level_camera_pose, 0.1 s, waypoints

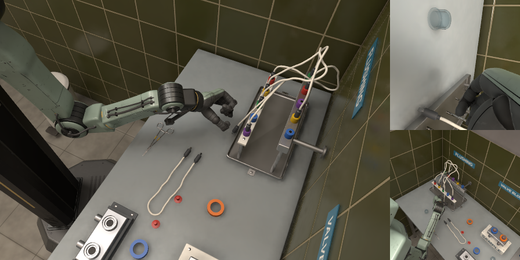R 126 825 582, 75 57 -34, 27 20 94, 16, tips 22 32 129, 23 81 131, 8 52 90, -13 48 79. Base. Camera 1770, 0 83 55, 100 0 0
R532706396575557466527520594016t500500500i500500500m500500500r500500500 B500500500

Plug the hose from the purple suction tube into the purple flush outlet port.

R534707397572559464527524593016t500501500i500499500m500500499
